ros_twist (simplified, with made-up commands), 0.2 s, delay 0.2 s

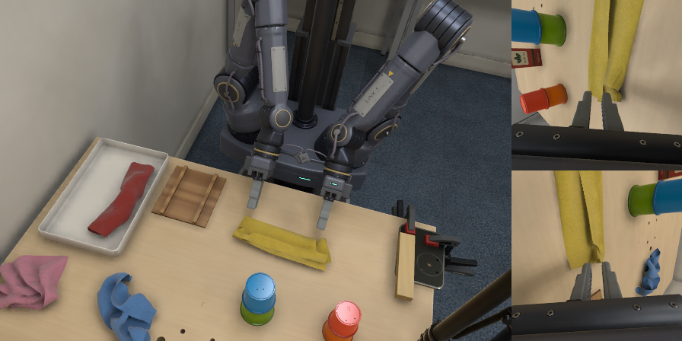R 403 -37 72, 70 0 -72, 72 0 70, 14. L 403 141 73, 70 0 -71, -71 0 -70, 14. Base. Camera 1049 124 988, -63 -16 -76, -31 95 6

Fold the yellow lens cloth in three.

right_twist: {linear: {x: 0.000, y: 0.000, z: 0.000}, angular: {x: 0.00, y: 0.00, z: 0.00}}
right_gripper: {position: 0.015}
left_twist: {linear: {x: 0.000, y: 0.000, z: 0.000}, angular: {x: 0.00, y: 0.00, z: 0.00}}
left_gripper: {position: 0.014}
cmd_vel: {linear: {x: 0.000, y: 0.000}, angular: {z: 0.00}}
